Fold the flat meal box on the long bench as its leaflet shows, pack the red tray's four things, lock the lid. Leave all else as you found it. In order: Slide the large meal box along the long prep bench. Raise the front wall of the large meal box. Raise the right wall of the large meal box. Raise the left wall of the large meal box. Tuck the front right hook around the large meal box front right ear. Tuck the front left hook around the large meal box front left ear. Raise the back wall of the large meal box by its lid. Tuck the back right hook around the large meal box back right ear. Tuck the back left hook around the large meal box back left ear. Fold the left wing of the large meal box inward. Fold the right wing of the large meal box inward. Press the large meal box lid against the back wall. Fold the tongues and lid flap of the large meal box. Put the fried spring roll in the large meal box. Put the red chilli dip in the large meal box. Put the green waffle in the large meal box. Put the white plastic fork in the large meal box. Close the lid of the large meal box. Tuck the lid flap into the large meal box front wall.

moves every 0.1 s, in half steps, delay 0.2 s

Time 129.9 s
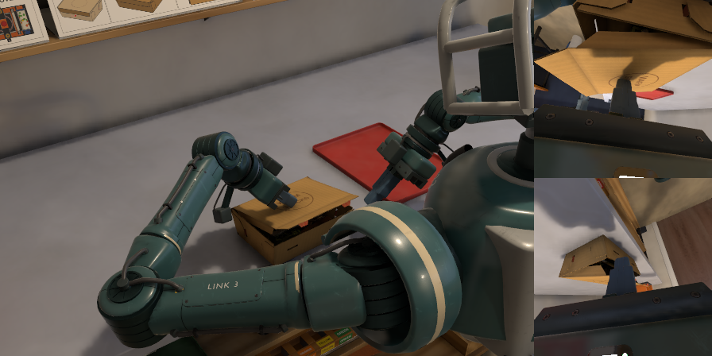C533 R548676494442580484523498403000e646642537 L511678496559571538445501583000e458654405

R500498497 L501520499
L501512499
L500504500
L500502500
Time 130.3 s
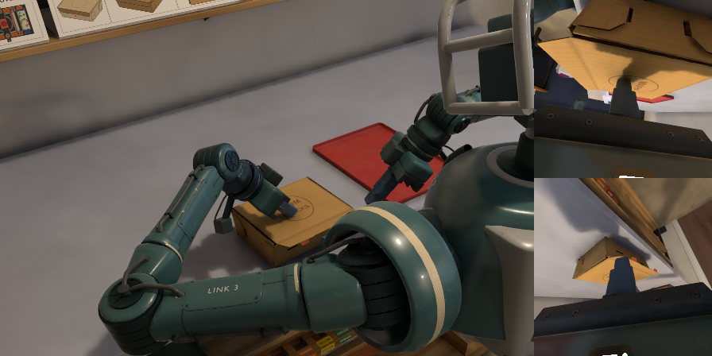C533 R547675493444583494510499401000e640640538 L511682496559571538444501583000e458655404

hold
hold
hold
hold
hold
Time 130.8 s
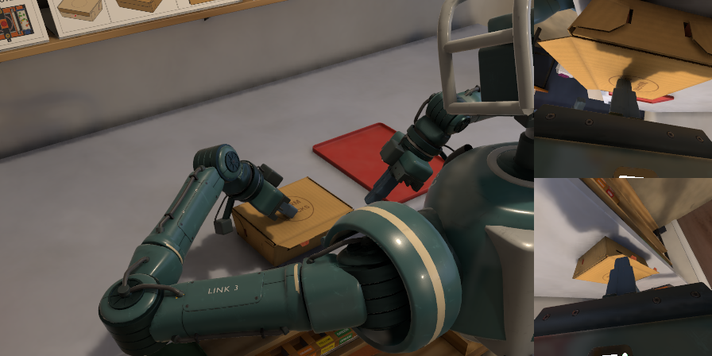C533 R547675493444583493510499401000e640640538 L511682495559571538445501583000e458655404

hold
hold
hold
hold
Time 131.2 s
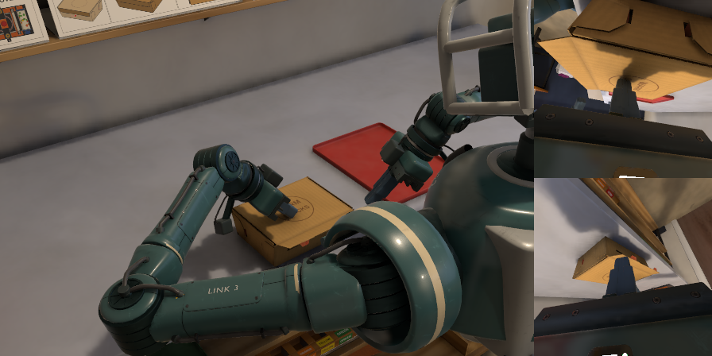C533 R547675493444583493510499401000e640640538 L511682495559571538444501583000e458655404

R474506486e463496506 L500504500
R449510472500496500500 L500508500
R436514465500494500500
R440514467500494500500
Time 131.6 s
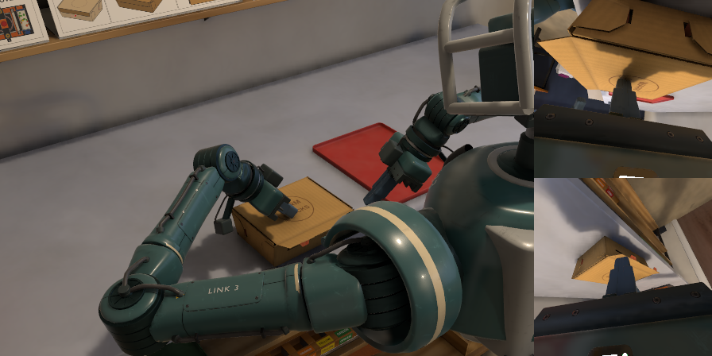C533 R544676491444583493511499401000e632640539 L512682495559571538444501583000e458655403

R447514471
R459514476500498500500
R472516483
R480520489
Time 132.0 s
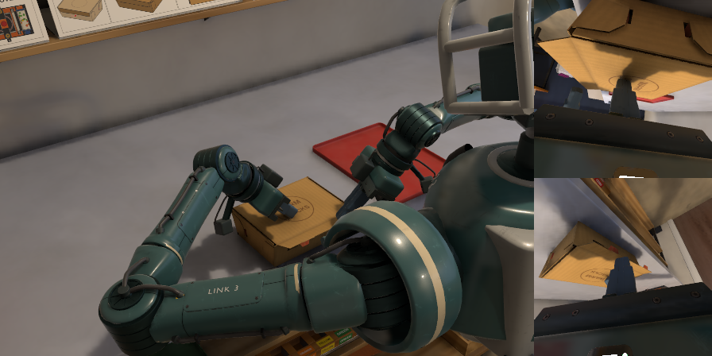C533 R531679484445583491515499401000e616642538 L512682495559571539445501583000e458655403

R490524493
R497526497
R497528503
R494530509
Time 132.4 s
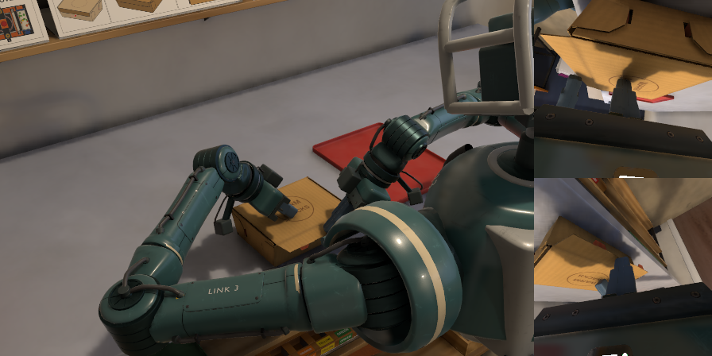C533 R528683481444583491515499401000e613645537 L511682495559571539445501583000e458655403

R493526510
R493518510
R493512510
R493510513e501496501
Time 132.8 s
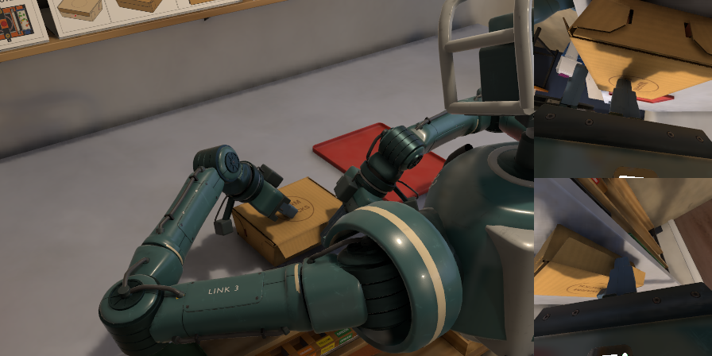C533 R527687482444582490515499401000e614648537 L512682495559571539445501583000e458655403

R492510514
R492508514
hold
hold
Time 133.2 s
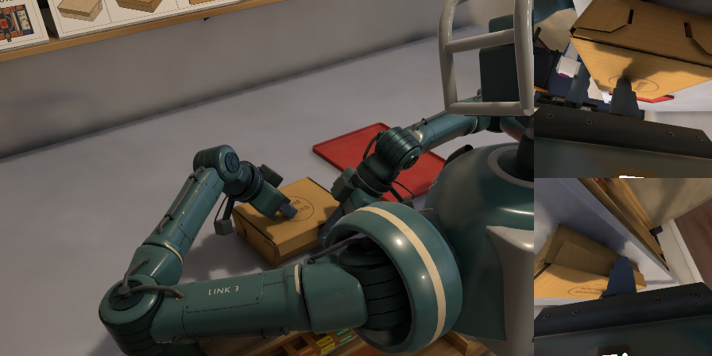C533 R525689484444582490515498401000e614647537 L512682495559571539445501583000e458656403

hold
hold
R511496494500500500500
R525488486500498500510 L500504500
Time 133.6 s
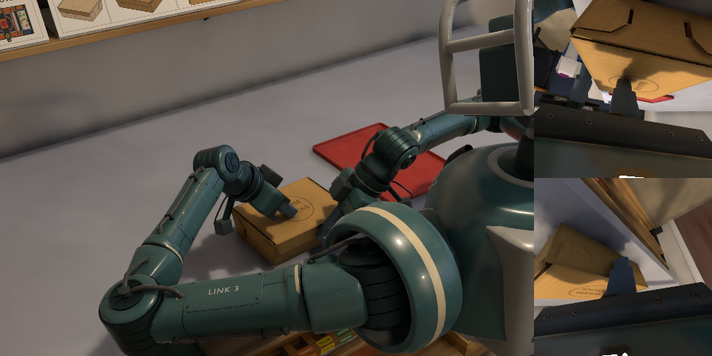C533 R525689484444582490515498401000e614647537 L511682495559571539444501583000e458656403

R538474504500494500500 L496488496
R549466533500490500519 L486468489500500500510
R556462552500486500500 L470460474499496504500
R559460560500482500530 L457468455496490507524e489464445
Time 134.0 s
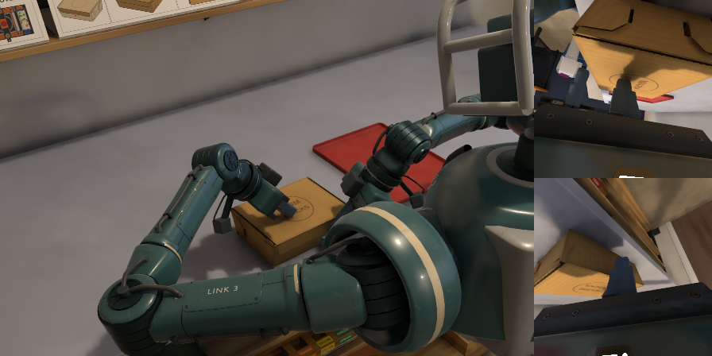C533 R533684487445582488520498402000e623644539 L510678494559571539444501583000e458654402

R559458563500482500500 L443474441493486510500
R557460562500484500527 L434476433490486510522
R559462563500484500500 L431478430490484510500
R557462564500482500518 L433478432490484510517
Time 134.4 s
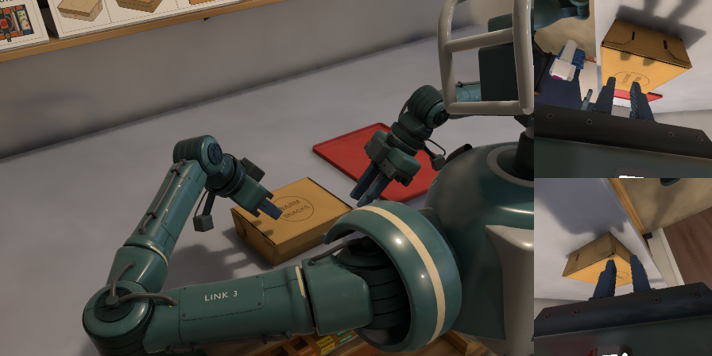C533 R546675500447582481532499405032e645639537 L498672482550577540437501577033e457646388

R557462562500482500500 L436478434490486510500
R552466556501484499500 L441480440492488509500
R532478534501490499500 L463488464496492507500
hold
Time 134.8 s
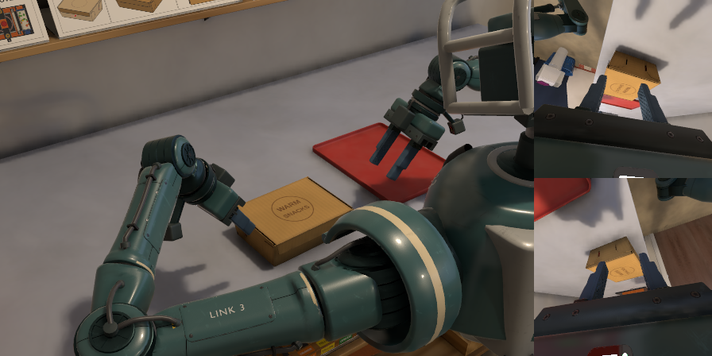C533 R558667514450583475544499410050e659637533 L484667467540582540428501569050e460640372

R499502501
hold
hold
hold
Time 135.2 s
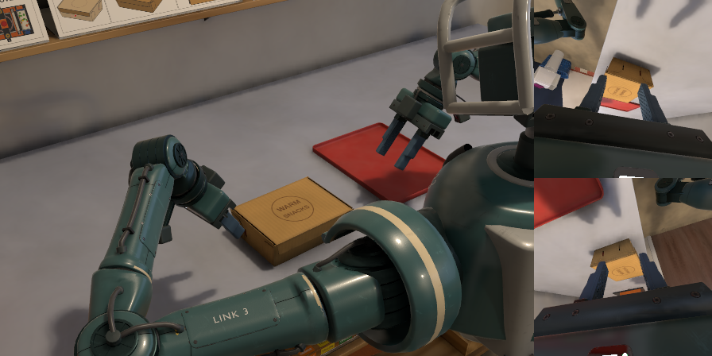C533 R559666516450583474545499411050e660637532 L483666465538583540427500569050e460639371

hold
hold
hold
hold
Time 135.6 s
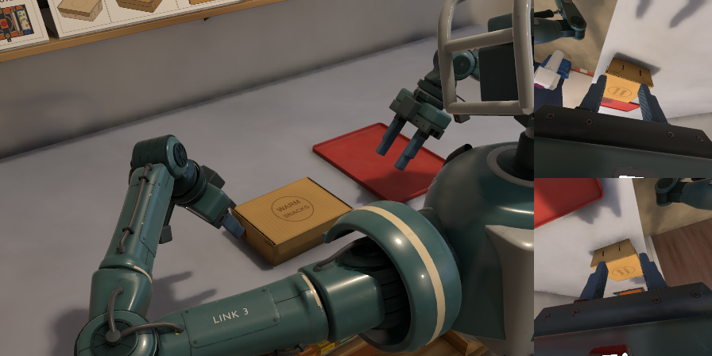C533 R559666516450583474545499411050e660637532 L483666465538583540427500569050e460639371

hold
hold
hold
hold
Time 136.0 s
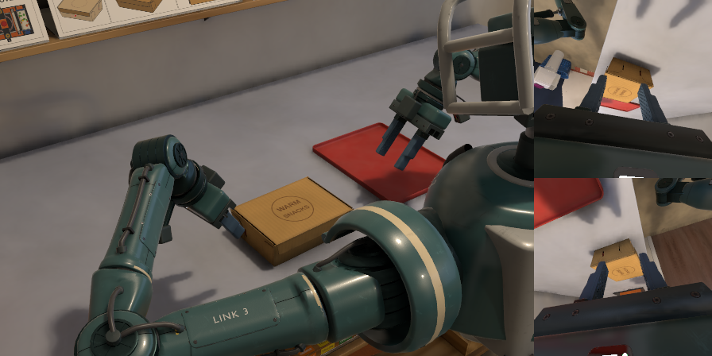C533 R559666516450583474545499411050e660637532 L483666465538583540427500569050e460639371

done
